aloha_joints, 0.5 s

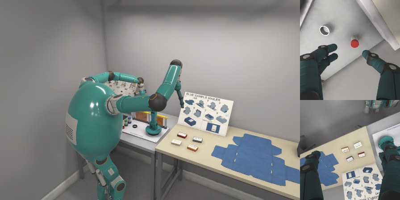R joints 108 110 -66 109 119 -113 -60, 307 -426 447, -1 1 -100, 0 100 1, 126, tips 0 -75 146, 12 74 147, -12 74 147. L joints 87 51 -84 63 -84 67 91, 616 259 117, 13 -7 -99, 47 88 0, 54, tips 0 36 145, 12 -35 147, -12 -35 147. Torso joints 476. Base. Camera -600 -1250 985, 60 70 -40, 76 -65 1
[1.512, 0.898, -1.469, 1.106, -1.467, 1.163, 1.589, 0.42, 0.000, 0.036, 0.145, 0.012, -0.035, 0.147, -0.012, -0.035, 0.147, 1.882, 1.912, -1.150, 1.897, 2.075, -1.978, -1.044, 1.00, 0.000, -0.075, 0.146, 0.012, 0.074, 0.147, -0.012, 0.074, 0.147, 0.476, 0.000, 0.000, 0.000]

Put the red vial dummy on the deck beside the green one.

[1.469, 0.810, -1.466, 0.935, -1.469, 1.120, 1.546, 0.43, 0.000, 0.036, 0.145, 0.012, -0.035, 0.147, -0.012, -0.035, 0.147, 1.882, 1.912, -1.150, 1.897, 2.075, -1.978, -1.044, 1.00, 0.000, -0.075, 0.146, 0.012, 0.074, 0.147, -0.012, 0.074, 0.147, 0.476, 0.000, 0.000, 0.000]
